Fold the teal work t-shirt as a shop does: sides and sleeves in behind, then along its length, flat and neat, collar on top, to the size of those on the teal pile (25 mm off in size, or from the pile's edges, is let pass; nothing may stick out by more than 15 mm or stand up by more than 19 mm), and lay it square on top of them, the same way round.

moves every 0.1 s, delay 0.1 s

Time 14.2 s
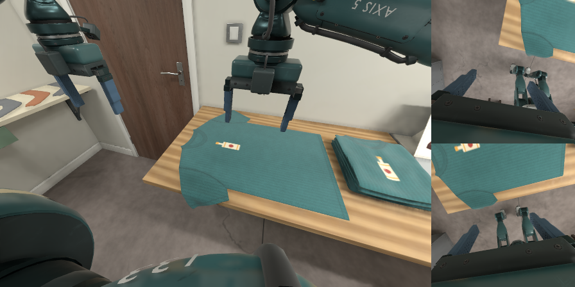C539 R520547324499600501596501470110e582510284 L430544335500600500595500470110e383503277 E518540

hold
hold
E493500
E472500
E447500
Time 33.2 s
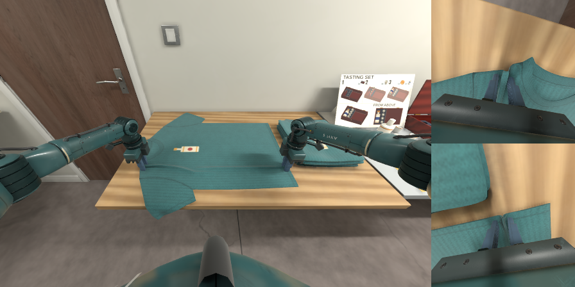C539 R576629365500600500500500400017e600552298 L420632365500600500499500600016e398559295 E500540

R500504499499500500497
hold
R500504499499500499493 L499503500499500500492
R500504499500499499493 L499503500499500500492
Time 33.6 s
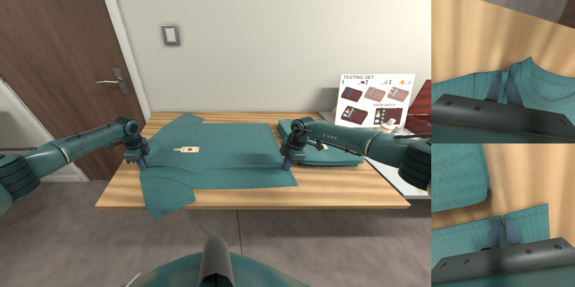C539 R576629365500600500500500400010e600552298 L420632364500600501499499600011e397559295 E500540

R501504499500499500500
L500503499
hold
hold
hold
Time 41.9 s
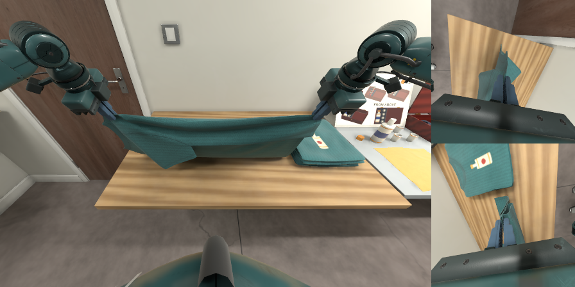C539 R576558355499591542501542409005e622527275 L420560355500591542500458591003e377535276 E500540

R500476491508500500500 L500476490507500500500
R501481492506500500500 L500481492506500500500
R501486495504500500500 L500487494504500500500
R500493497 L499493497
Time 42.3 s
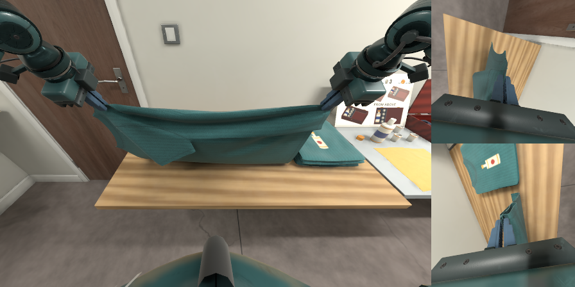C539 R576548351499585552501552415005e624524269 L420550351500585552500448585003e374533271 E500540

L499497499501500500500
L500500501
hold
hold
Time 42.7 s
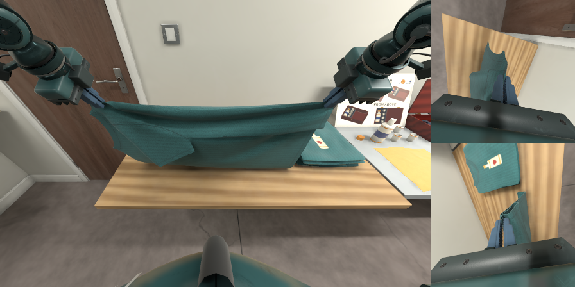C539 R576546351499585553500553415005e624524269 L420549350500585553500447585003e374533271 E500540

hold
hold
hold
hold
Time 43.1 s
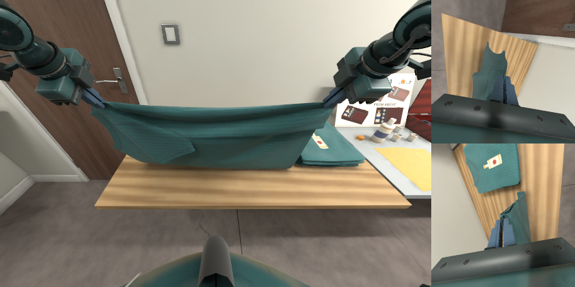C539 R576546351499585553501553415005e624524269 L420549350500585553500447585003e374533271 E500540

hold
hold
hold
hold
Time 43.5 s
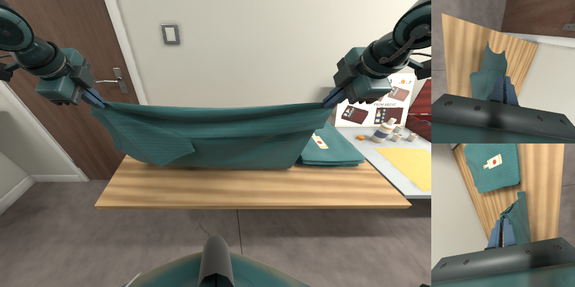C539 R576546351499585553501553415005e624524269 L420549350500585553500447585003e374533271 E500540

hold
hold
hold
R499496498502500500500 L499495497501500501500
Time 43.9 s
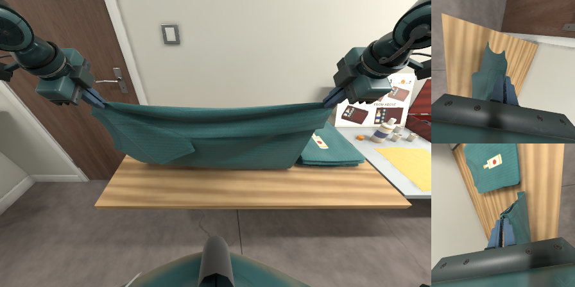C539 R576546351499585553501553415005e624524269 L420549350500585553500447585003e374533271 E500540

R498490495503500500500 L498490494503500501500
R497483490504500500500 L496484490505500500500
R496479487505501500500 L495480488506500500500
R496478486506501500500 L495477486506500500500
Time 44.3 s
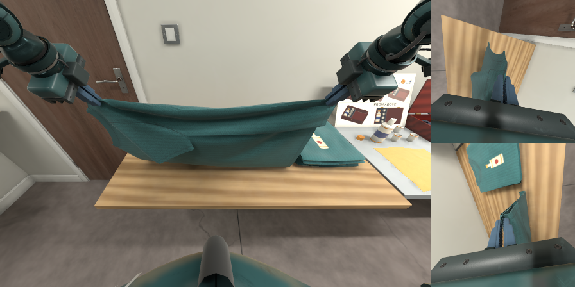C539 R575541348499582557500557418005e625523267 L419544347500582557500443582003e372532267 E500540

R496477486506500500500 L496477485506500500500
R496477486506500500500 L496477485506500500500
R496478486506500499500 L496479485506500500500
R497479486506500499500 L497479485506500500500
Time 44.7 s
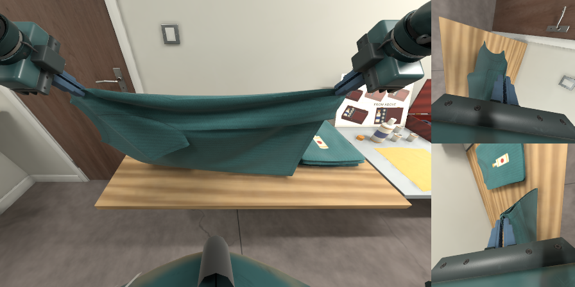C539 R574533343499578563500563422005e626523265 L417535342500578563500437578003e371531263 E500540

R498478485506500500500 L497479485506500500500
R498478484506500500500 L497478485506500500500
R497478484506500500500 L497478484506500500500
R497479484506500500500 L497479484506499500500
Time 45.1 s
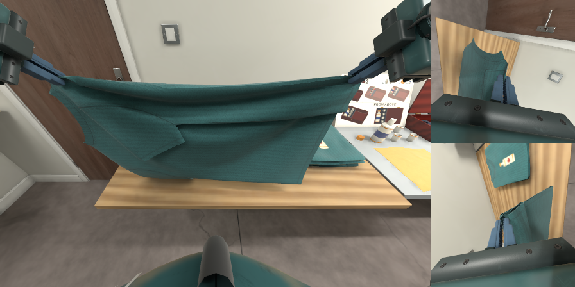C539 R572523335500571571500571429005e627521261 L416525335500571570500430571003e369530258 E500540

R498480484506500500500e502495490 L498480484507500500500e497496488
R499480484506500500500 L499480483506500500500e497496488
R499479483506500500500 L499480482506500500500
R499480483505500500500 L498480483505500500500
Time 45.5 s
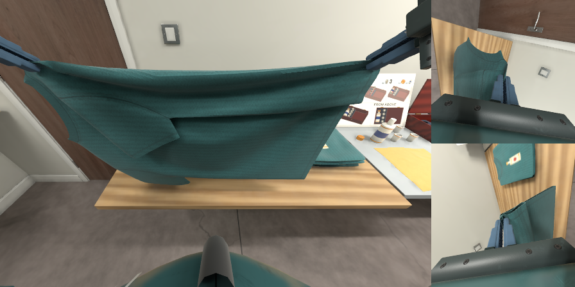C539 R571514328500564577500577436005e628519257 L415516328500564577500423564003e368529253 E500540

R499480483504500500500 L498481483505500500500
R500480483505500500500 L500481482505500500500
R500481482505500500500 L500481481505500500500
R500481481505500500500 L500481481505500500500
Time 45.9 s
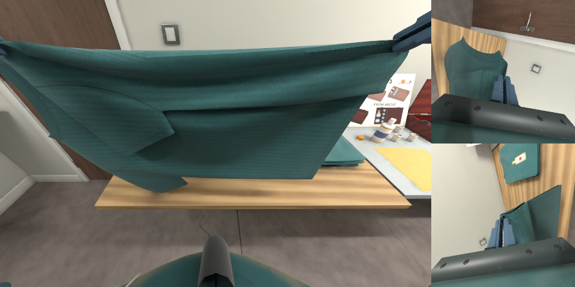C539 R571506322500559581500581441005e628518255 L415509321500559581500419559003e367528251 E500540

R500481481504500500500 L500481481505500500500
R501481481504500500500 L501482481505500500500
R501482482505500500500 L501482481504500501500
R501486485504500500500 L501486484503500501500
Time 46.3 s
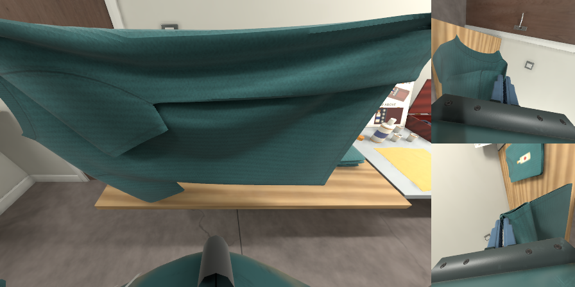C539 R571498313499554584500584446005e628516253 L415501313500553585500415553003e367527250 E500540

R501491489 L500491489503500500500
R501495495501501500500 L500495495
hold
R500500500
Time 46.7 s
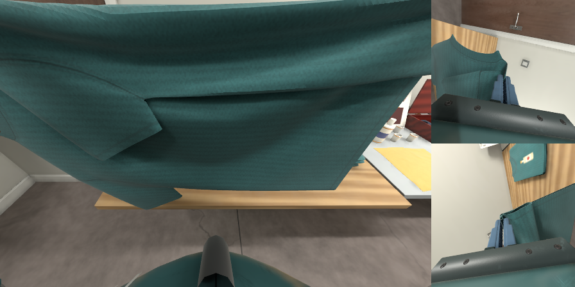C539 R572494309500550586500586450005e628515252 L415496308500550587500413550003e367526250 E500540

hold
hold
hold
hold
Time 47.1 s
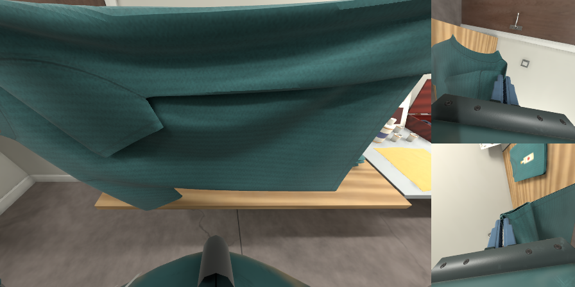C539 R572494308500550586500586450005e628515252 L415496308500550587500413550003e367525250 E500540

L499499499
hold
hold
hold
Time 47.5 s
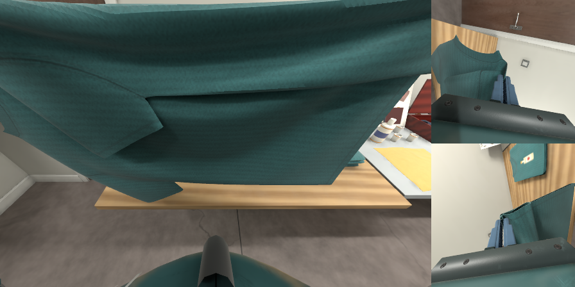C539 R572494308500550586500586450005e628515252 L415496308500550587500413550003e367525250 E500540

hold
hold
hold
hold
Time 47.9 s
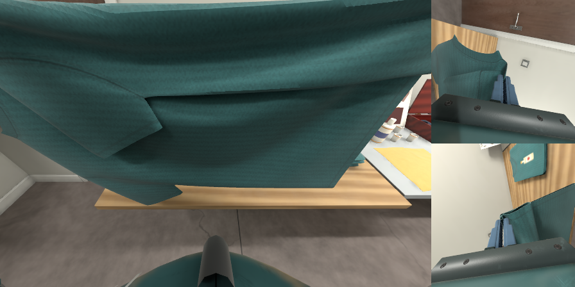C539 R572494308500550586500586450005e628515252 L415496308500550587500413550003e367525250 E500540

hold
hold
hold
hold
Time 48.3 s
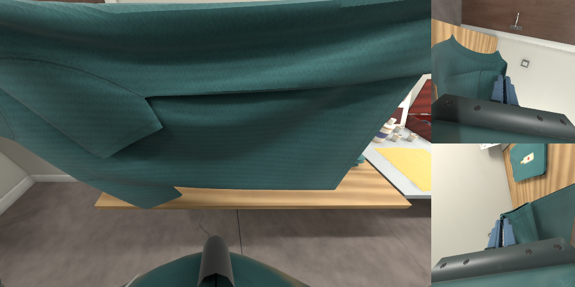C539 R572494308500550586500586450005e628515252 L415496308500550587500413550003e367525250 E500540

hold
hold
hold
hold
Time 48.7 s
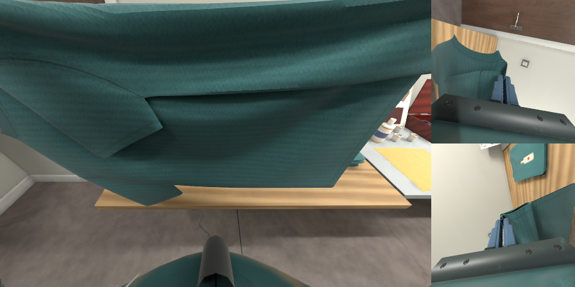C539 R572494308500550586500586450005e628515252 L415496308500550587500413550003e367525250 E500540

hold
hold
hold
hold
hold
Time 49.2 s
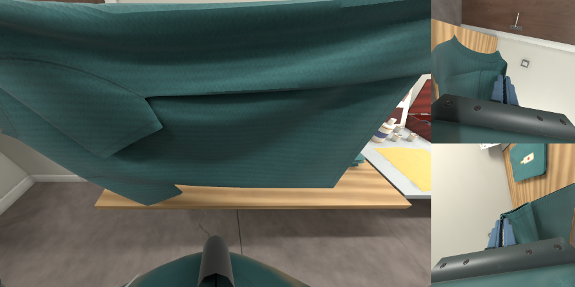C539 R572494308500550586500586450005e628515252 L415496308500550587500413550003e367525250 E500540

hold
hold
hold
R500505499499500500500 L500505500499500500500
R500512499 L500512499498500500500
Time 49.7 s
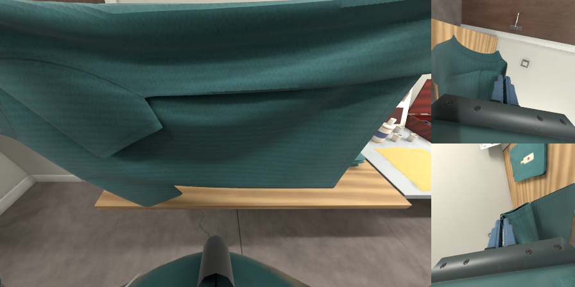C539 R572495308500551586500586449005e628516252 L415497308500551586500414551003e367526250 E500540

R501520498497500500500 L500521498497500500500
R501526498496500500500 L499526498496500500500
R501529498495500500500 L499529498496500500500
R501530498495500500500 L499530499495500500500
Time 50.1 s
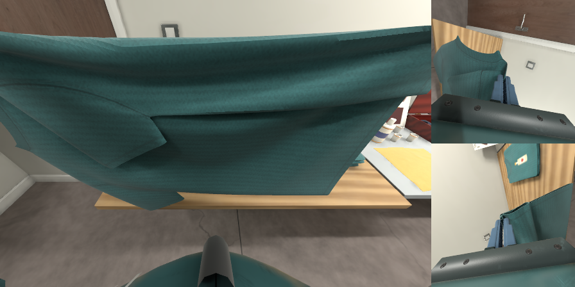C539 R572503308500554584500584446005e630519251 L415505307500554584500416554003e366529246 E500540

R501530498495500500500 L499529499495500500500
R501529498495500500500 L499528499495500500500
R500529499495500500500 L499529499495499500500
R500529499495500500500 L500530499495500500500
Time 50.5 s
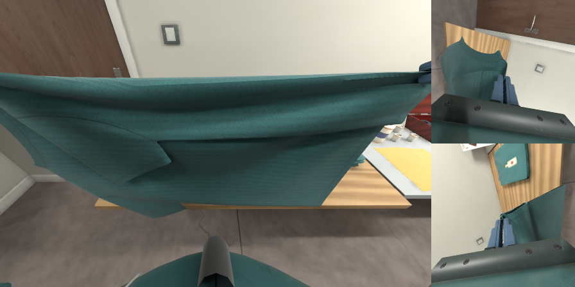C539 R572516307500560580500580440005e632525247 L415518307500560580500420560003e365534238 E500540

R500530500494500500500 L500529500495500500500
R500529501494500500500 L499529501494500500500
R501529502494500500500 L499529503494500500500
R501529503494500500500 L500529503494500500500
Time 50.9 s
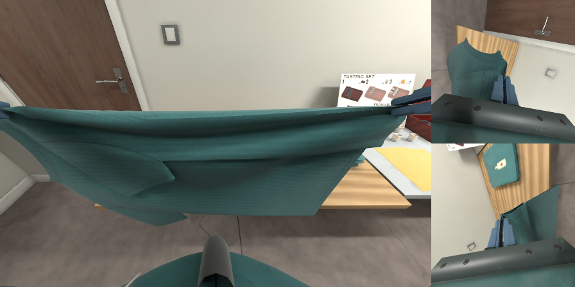C539 R572530308500568574500574432005e633531244 L415533307500568574500426568003e365538230 E500540

R500527503494500500500 L500529503494500500500
R500517503496500500500 L500527504495500500500
R500506501 L499516503497500500500
R501501500
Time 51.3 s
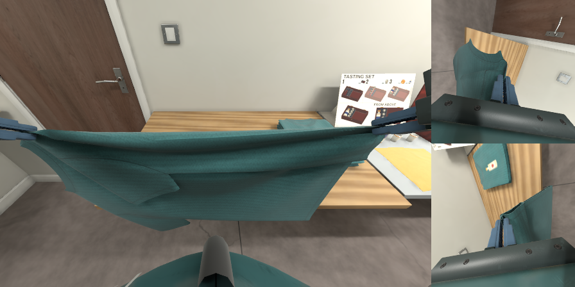C539 R572538309499572570500570428005e634533243 L415543308500573569500431573003e365539227 E500540

L500500499
hold
hold
hold
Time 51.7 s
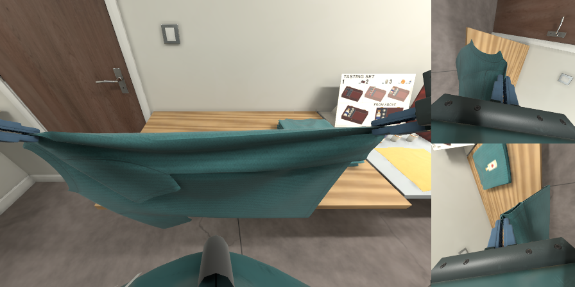C539 R572538309499572570500570428005e634533243 L415543308500573569500431573003e365539227 E500540

hold
B501500500
B509500500
B523500500
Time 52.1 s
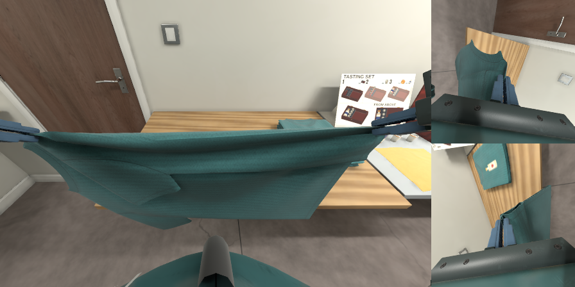C539 R572538309499572570500570428005e634533243 L415543308500573569500431573003e365539227 E500540

B538500501
B550500501
L499501502 B557500501
B560500500
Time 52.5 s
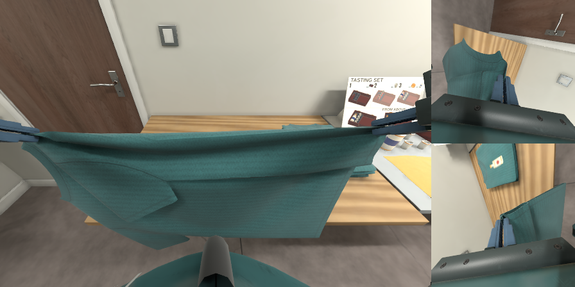C539 R572538309499572570500570428005e634533240 L415543308500573569500431573003e365539224 E500540

B557500500
L500500500 B550500501
B538500501
B524500500
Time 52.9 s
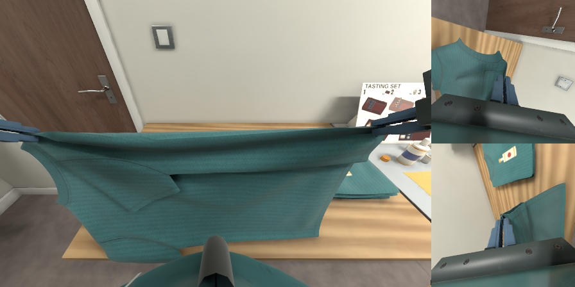C539 R572538309499572569500569428005e634533242 L415543308500573568500432573003e365539226 E500540

hold
hold
hold
hold
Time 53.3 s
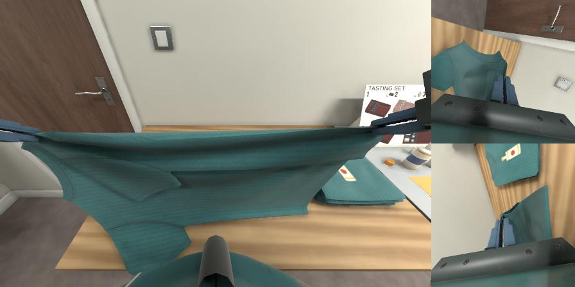C539 R572538309499572570500570428005e634533243 L415543308500573569500431573003e365539227 E500540

hold
hold
hold
hold
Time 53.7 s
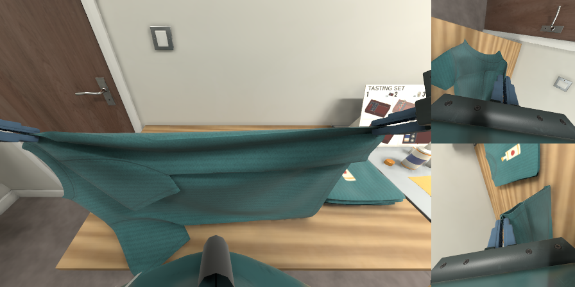C539 R572538309499572570500570428005e634533243 L415543308500573569500431573003e365539227 E500540

hold
R500500500 L500500500
hold
hold
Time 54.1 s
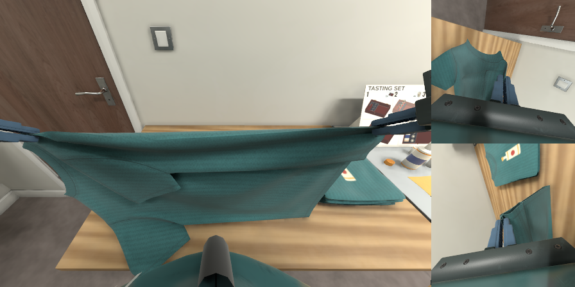C539 R572538309499572570500570428005e634533243 L415543308500573569500431573003e365539227 E500540

hold
hold
hold
hold
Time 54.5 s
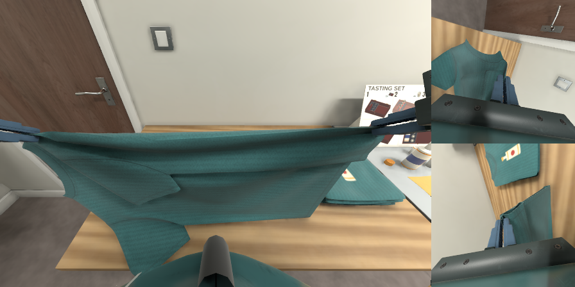C539 R572538309499572570500570428005e634533243 L415543308500573569500431573003e365539227 E500540

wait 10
R500502504 L500502504
R500505508499500500500 L500504508
R500509514498500500500 L500507514499500500500
R500510518498500500500 L500509519498500500500
